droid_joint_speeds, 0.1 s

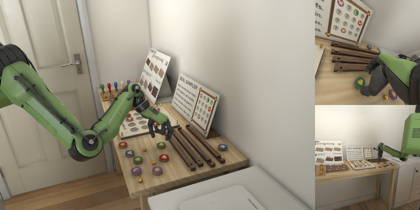R joints 11 35 105 -104 69, 465 -432 56, 0 0 -100, 30 -95 0, 46, tips 15 16 124, 24 77 126, 7 78 126, -10 40 66. Torso joints 688. Base. Camera -230 -954 561, 74 56 -39, 58 -81 -7

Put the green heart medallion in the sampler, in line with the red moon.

[-0.08, -0.02, -0.10, 0.24, -0.06, 0.52, 0.000, 0.000, 0.000, 0.000, 0.000, 0.000, 0.000, 0.000, 0.000, 0.000, 0.000, 0.000, -0.001, 0.000, 0.000, 0.00]
